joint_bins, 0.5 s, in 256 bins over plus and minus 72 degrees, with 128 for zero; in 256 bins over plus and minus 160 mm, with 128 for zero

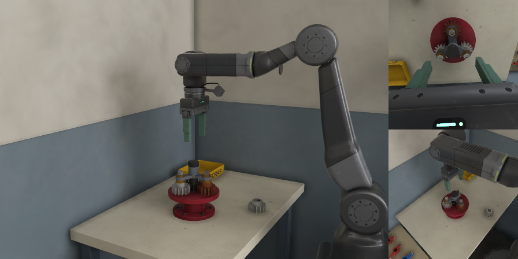R joints 0 25 65 0 89 7, 560 -64 1061, 0 0 -100, 13 99 0, 82. Torso joints 349. Base. Camera 103 1085 1347, 36 -91 -21, -93 -37 -1

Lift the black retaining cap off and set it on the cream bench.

128 130 132 128 123 128 109 128 128 128 128
